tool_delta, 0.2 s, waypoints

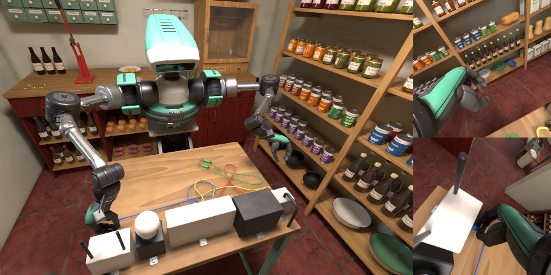R -271 609 333, 33 94 7, -92 34 -20, 8, tips 14 35 124, 24 59 126, 5 57 125, -10 43 56, -22 41 51. L 365 550 638, 25 94 -25, -95 19 -24, 23, tips 15 -27 125, 24 -66 126, 6 -66 125, -10 -40 66, -21 -39 59. Base. Camera 658, 3 58 81, 100 -5 0

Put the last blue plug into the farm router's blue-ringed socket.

R498500503500506499502t500500500i500502500m500502500r500499500l501499501 L500500501500500500499t500500500i500500500m500500500l501500500 B500500500
